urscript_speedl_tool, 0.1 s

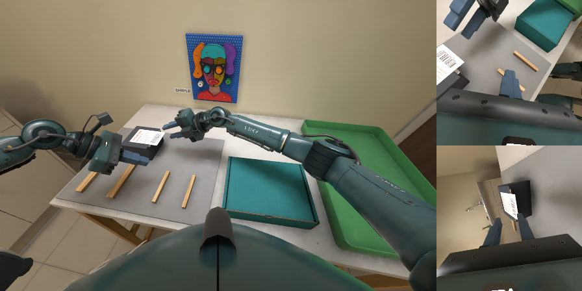R -179 372 434, -89 42 17, 42 91 -4, 34. L -224 365 289, 68 70 22, 31 -1 -95, 0. Base. Head 0 46. Camera 501, 0 72 70, 100 0 0

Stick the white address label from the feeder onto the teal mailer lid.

speedl(in_tool([0.001, 0.008, 0.023, 0.00, 0.00, 0.00]), a=5) # right
rq_move(177) # right
speedl(in_tool([0.000, 0.000, 0.000, 0.00, 0.00, 0.00]), a=5) # left
rq_move(255) # left
set_base([0.000, 0.000, 0.00])
set_head([0.00, 0.00])
